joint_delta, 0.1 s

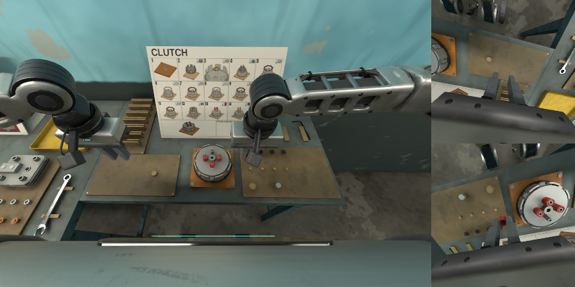R joints 80 35 -97 123 76 -84 90, 325 -93 97, 0 0 -100, 1 100 0, 15. L joints 64 71 -72 135 79 -91 62, 306 249 133, 0 0 -100, 1 100 0, 22. Torso joints 443. Base. Head 0 57. Camera 110 0 493, 54 0 -84, 0 -100 0

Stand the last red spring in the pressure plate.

R510405525431529477515485 L500500500500500500500500 B500500500 E500499
